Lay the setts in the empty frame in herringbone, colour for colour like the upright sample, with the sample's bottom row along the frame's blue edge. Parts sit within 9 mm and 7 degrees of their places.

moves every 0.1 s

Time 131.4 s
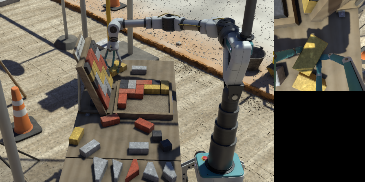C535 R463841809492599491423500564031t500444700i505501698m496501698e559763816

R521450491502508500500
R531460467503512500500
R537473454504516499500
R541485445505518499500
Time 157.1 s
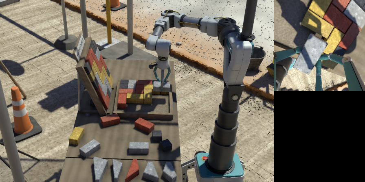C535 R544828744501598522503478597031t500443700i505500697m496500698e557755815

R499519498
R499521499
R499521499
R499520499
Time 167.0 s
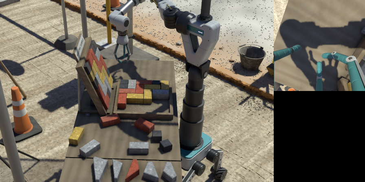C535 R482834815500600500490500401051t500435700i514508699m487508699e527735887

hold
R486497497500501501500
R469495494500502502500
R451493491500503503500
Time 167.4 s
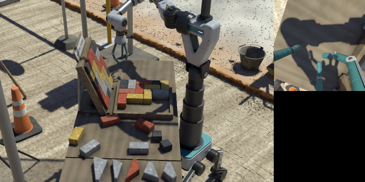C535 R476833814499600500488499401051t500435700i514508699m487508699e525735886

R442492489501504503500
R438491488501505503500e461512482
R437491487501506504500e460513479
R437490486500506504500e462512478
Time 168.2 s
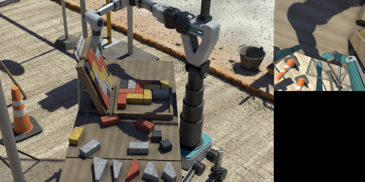C535 R435828805493600500476499403051t500435700i514508699m487508699e500742872

R443493479498508503500
R445494476498508503500
R446495474496509502500
R448496470495510501500
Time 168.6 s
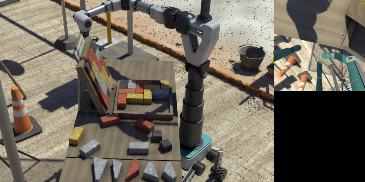C535 R416827797491600498467495406051t500435700i514508699m487508699e489746861

R450498467493511500500
R454500463491512499500
R458501460490513499500
R464502457488514498500
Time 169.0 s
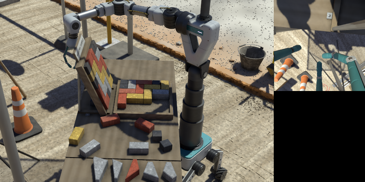C535 R402827786492599491456488411051t500435700i514508699m487508699e479749848

R470503454487514498500
R478503453487514496500
R486504454488513496500
R494505455489512495500
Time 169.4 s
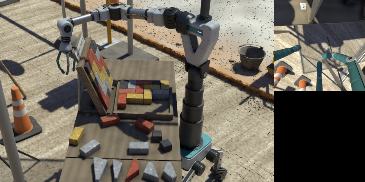C535 R393829769495597477440478423051t500435700i514508699m487508699e473752836

R501505456489511494500
R508505456489510492500
R514507455489509490500
R522509456490508487500e494513478
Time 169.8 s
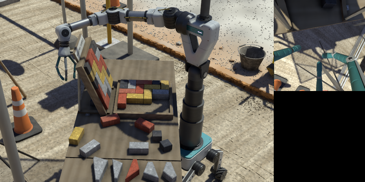C535 R395831753501594466430476433051t500435700i514508699m487508699e470756829

R528510457490507485500e495513480
R532510464490505483500
R534509471491504483500
R536508479492502483500
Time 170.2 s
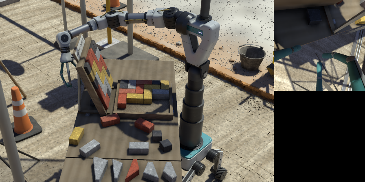C535 R406834741515589456422483439051t500435700i514508699m487508699e469760824

R536508485494501483500
R536507490495500483500
R533507492496499484500
R524505495497499489500
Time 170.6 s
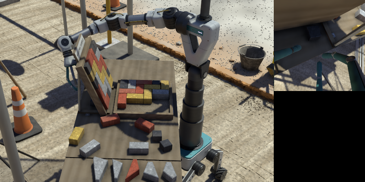C535 R418837737531582451420495440051t500435700i514508699m487508699e470764823

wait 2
R503498500
hold
R502498500
R502498500500500500500t500489500
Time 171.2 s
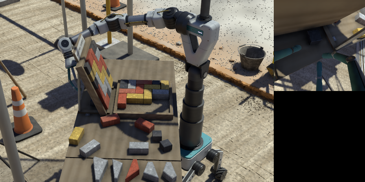C535 R420837736534580451420497440051t500435700i514508699m487508699e470765822

hold
Rt500492500
hold
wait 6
R496504497497503502500
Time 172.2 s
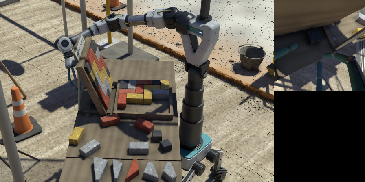C535 R420837736534580451420497440058t500424700i514508699m487508699e470765822

R491509493494505505500
R487511487489505508500
R488507483486502510500
R496500485485497508500
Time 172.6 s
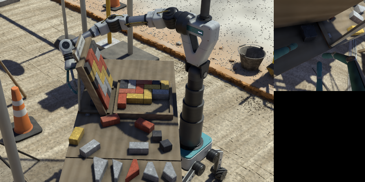C535 R415840733527577442418486444058t500424700i514508699m487508699e471768824

R506493489485493504500
R516493495487490499500
R522496498490490497500
R524503498492490497500
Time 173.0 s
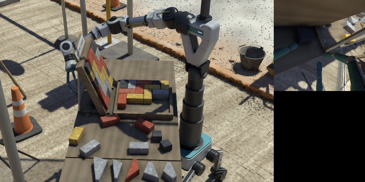C535 R419838729531568434424476440058t500424700i514508699m487508699e472771825

R524507495494490498500
R525512492496490499500
R524515488498491500500
R523516486499492500500
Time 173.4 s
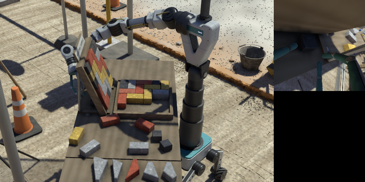C535 R426841727539564434430473433058t500424700i514508699m487508699e472774823

R521516485499492501500
R517513487500494501500
R514511488500495501500
R511509490500496501500
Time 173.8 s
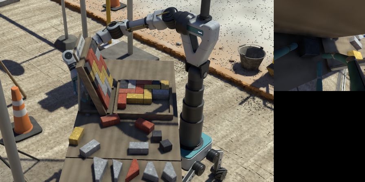C535 R432847723544564436436473428058t500424700i514508699m487508699e472777820

R510507491500497501500
R509506492500497501500
R508505493501498501500
R507504494501498501500
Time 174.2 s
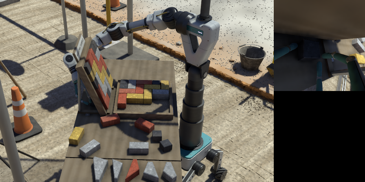C535 R435849720545564438438472426058t500424700i514508699m487508699e472779817

R506503495
hold
Rt500499500
hold
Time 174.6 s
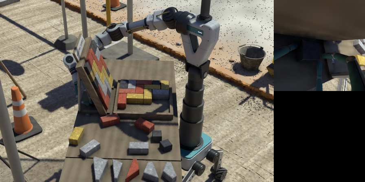C535 R436850719546565439440473425058t500424700i514508699m487508699e472779816

R503502499499500501500t500498500
hold
Rt500497500
R502502500
Rt500508500i487493497m513493497
Rt500521502
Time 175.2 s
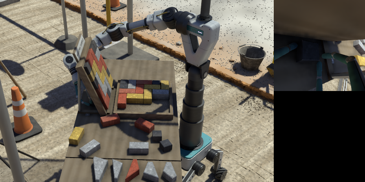C535 R436850719546565440440473425053t500424699i510506699m490506699e472779815

Rm510494497
hold
Rt500510500
Rt500509500
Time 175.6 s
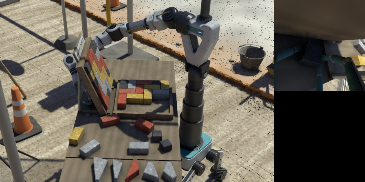C535 R436851719546565439440473425036t500439701i505504698m495504698e472779816

hold
Rm508493496
Rm512490494
Rm514487493
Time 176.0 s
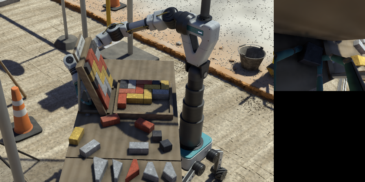C535 R436851719546565439440472425035t500440701i505504698m496504698e472779816

Rm514486492
Rm513486492
Rm513485492
hold
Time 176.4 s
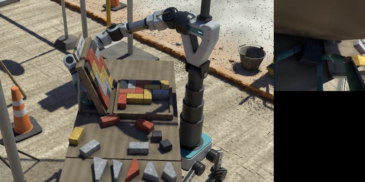C535 R436851719546565439440472425034t500439701i507502698m499502697e472779816

R502499501
R499499503500503500500
R496499506500505500500
R494499509500508501500
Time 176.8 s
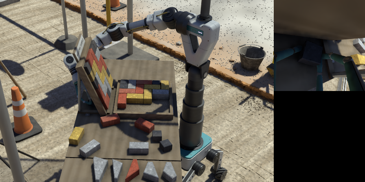C535 R435851719545565438438473427034t500439701i508502699m500501696e472779817

R492498510500509501500
R492498510500510501500
R492498509499509501500
R492498509499509501500
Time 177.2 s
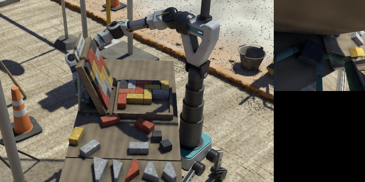C535 R432850722538565434431472434034t500438701i508502699m500499696e474778823

R493498509500509500500
R492498509500509500500
R493498508500509500500
R495498506
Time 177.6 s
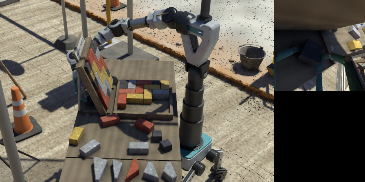C535 R428850725531565430424473441035t500438701i508502699m501499696e475777828

hold
hold
hold
hold
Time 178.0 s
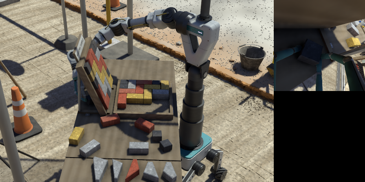C535 R427850725529565429423472443035t500438701i508502699m501499696e475776829

hold
hold
hold
R503499500
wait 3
Rt500489498i505506501m487507504
Rt500485497m485509505
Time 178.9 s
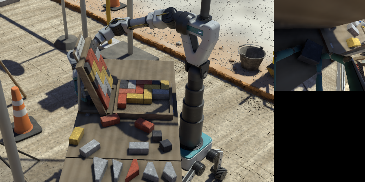C535 R427850725529565429423472443037t500436701i509503699m499499696e475776830

Rt500485497m484510506
R502499500t500487497m490506502
Rt500493499m499500499
Rt500501501m503498498
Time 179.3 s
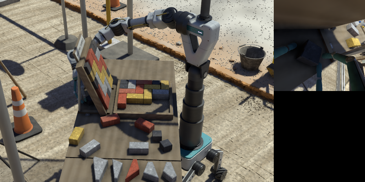C535 R428850725529565429422473443062t500422697i513508700m483509701e475776829

Rt500510503m504498499
Rt500515503
Rt500517503m502499500
Rt500514501
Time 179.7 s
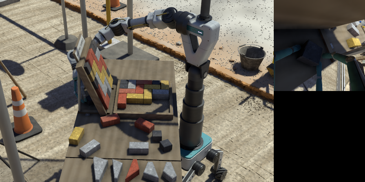C535 R428850725529565430423473443049t500437701i513508700m487507700e475776829

Rt500505500
Rt500494498
Rt500487497
Rt500486497
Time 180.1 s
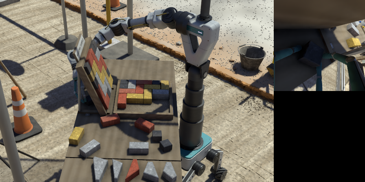C535 R428850725529565429423472443050t500434699i513508700m488506700e475776830

R501498500t500493500
R500497501t500496501
R499495502499501500500t500500502
R498494502499501499500t500503502
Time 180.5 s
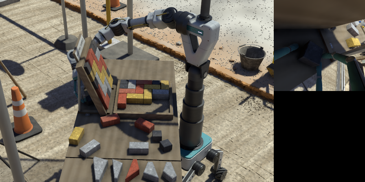C535 R427850726529565429423472443055t500427700i513508700m488506700e475776829

R497492503498501499500t500505501
R496491504498500498500t500503500m499501500
R495490504498500498500t500500499
R495490505498500498500
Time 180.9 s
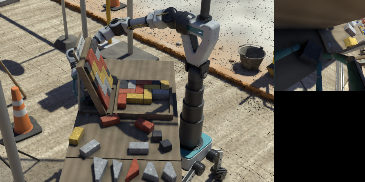C535 R426848727530563428422473444053t500431700i513508700m487507700e475776829

R496490505498500497500
R496490505m500501500
R496490505499500497500
R496490506499501497500
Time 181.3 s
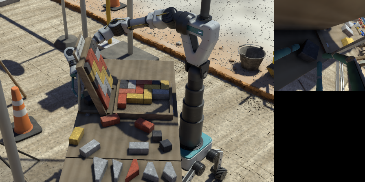C535 R424845728531561427421474445054t500431700i513508700m487508700e475776828

R498492505499500497500
R500495503499500497500
R502500500500499498500
R504504496501499498500
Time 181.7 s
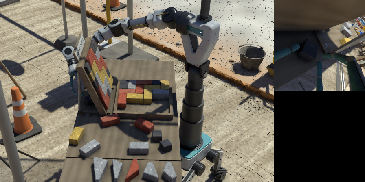C535 R423843729534559426420476445054t500431700i513508700m487508700e474776827

R505507494503499498500
R506508493504499498500
R506509493504499497500
R505508494505500496500
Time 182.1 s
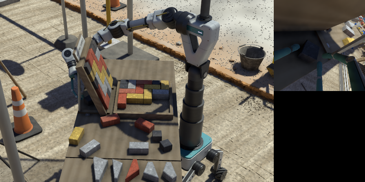C535 R424846728536560428420480443054t500431700i513508700m487508700e474778823

R505507494505501495500
R505506494505501494500
R506506494505501495500
R506505494505501495500
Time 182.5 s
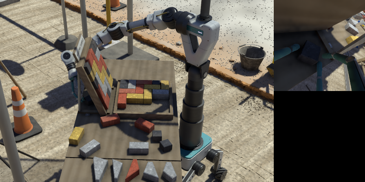C535 R425849726539562432419489443054t500431700i513508700m487508700e473779819

R506504495504501496500
hold
hold
hold
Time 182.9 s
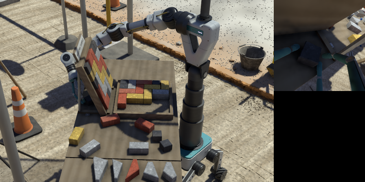C535 R426851725541562433418494443054t500431700i513508700m487508700e472779817

hold
Rt500521501i487492496m513492496
hold
Rt500521500
Rt500521499i492495497m508494497
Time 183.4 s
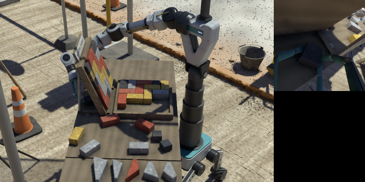C535 R426851725541562433418494443033t500444701i505504698m495504698e472779817

Ri488491496m512490495
Ri487488494m513487493
Ri487484492m513484492
R502498500i488483492m512482492
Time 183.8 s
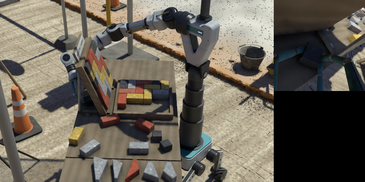C535 R426851725541562433418494443032t500447701i504505698m495505698e472779817

Ri489481492m511481492
hold
hold
hold
R500496501
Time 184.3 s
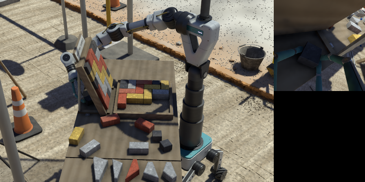C535 R426851725541562433418494443031t500443701i504501698m495501698e472779816

R498494503501500502500
R496492504502499503500
R494489506502499505500
R491486507502499506500
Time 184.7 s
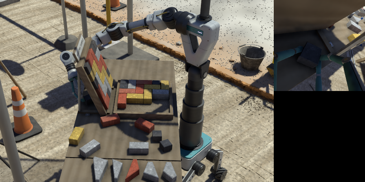C535 R425849726540564435418492443031t500443701i503501697m494501698e472778817

R488484509503499507500
R486481511503499508500
R486481511504499509500
R490486508
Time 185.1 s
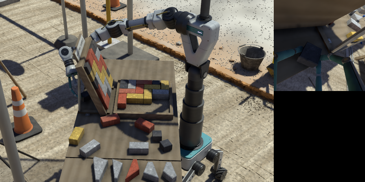C535 R420846728535569437420488442031t500443701i503501697m494501698e471774819

R495491505
R500496502
hold
hold
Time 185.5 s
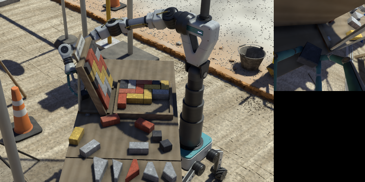C535 R418844730533572438420485441032t500443701i503501697m494501698e471772820

hold
hold
R493490507503499506500
R483483514505498511500
R473475523508496517500
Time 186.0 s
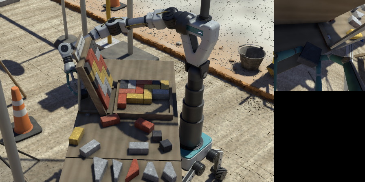C535 R416843731531573439421484441032t500443701i503500697m494501698e471770821

R470474528510495519500
R471475532511494519500
R474477534511494518500
R479480535511494516500
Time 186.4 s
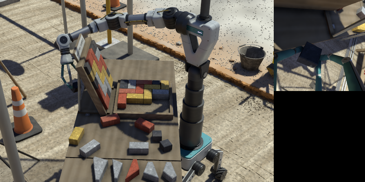C535 R405836741518584449429475434032t500443701i503500697m494500698e470762825

R484483534510494513500
R489486533510494511500
R493488532509493509500
R496489532509492508500
